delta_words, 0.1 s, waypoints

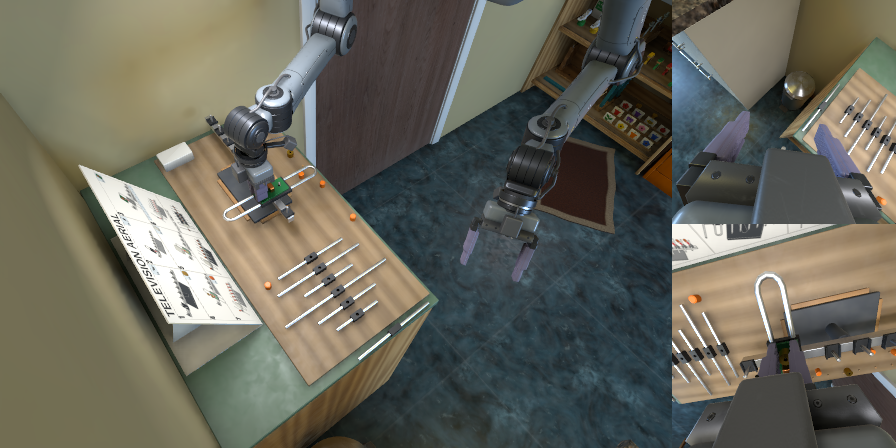R -153 827 615, 0 100 0, -58 0 82, 17. L 340 760 393, -22 76 -61, -94 0 34, 94. Base. Camera 967, 3 84 54, 100 -4 0

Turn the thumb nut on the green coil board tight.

R left 2 away 6 cw 37 close 17 L up 1 tipaway 1 B501500500
